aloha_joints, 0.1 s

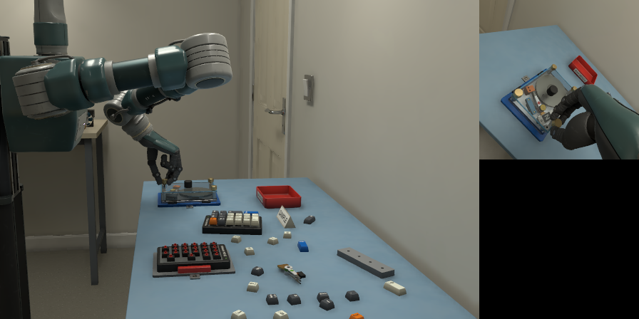R joints 102 10 -111 143 -130 90 -55, 306 64 923, 0 -1 -100, 97 23 0, 7, tips 13 36 124, 24 57 125, 6 58 126, -10 42 56, -22 42 51. Torso joints 670. Base. Camera 297 -1285 1246, 15 97 -20, 99 -15 1
[1.783, 0.173, -1.940, 2.500, -2.264, 1.568, -0.958, 0.07, 0.013, 0.036, 0.124, 0.024, 0.057, 0.125, 0.006, 0.058, 0.126, -0.010, 0.042, 0.056, -0.022, 0.042, 0.051, 0.670, 0.000, 0.000, 0.000]

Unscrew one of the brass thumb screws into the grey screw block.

[1.835, 0.288, -1.918, 2.512, -2.224, 1.515, -1.041, 0.00, 0.015, 0.050, 0.119, 0.022, 0.050, 0.123, 0.006, 0.049, 0.121, -0.010, 0.043, 0.056, -0.021, 0.041, 0.051, 0.670, 0.000, 0.000, 0.000]
